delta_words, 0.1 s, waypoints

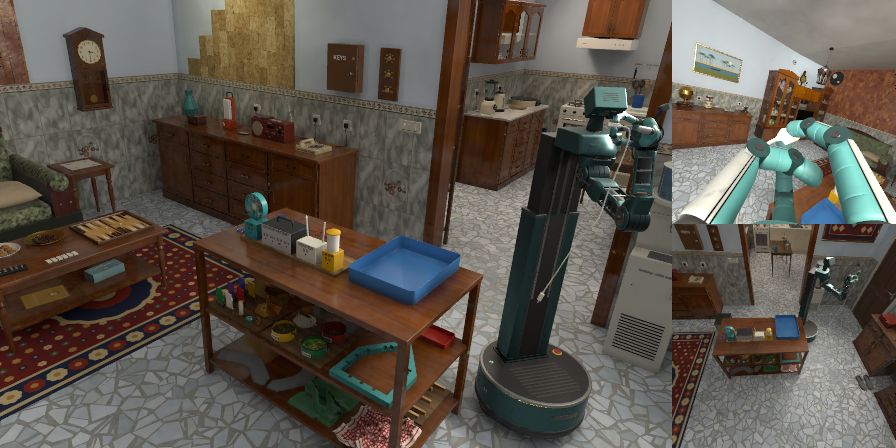R 859 275 1477, -92 -25 -29, -35 25 90, 20, tips 0 30 107, 11 6 149, -11 6 150. Base. Camera 1040, 1 39 92, 100 -3 0

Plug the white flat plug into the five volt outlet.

R up 1 away 2 tipaway 0 open 2t500500499i477486482m524486482 B520500481
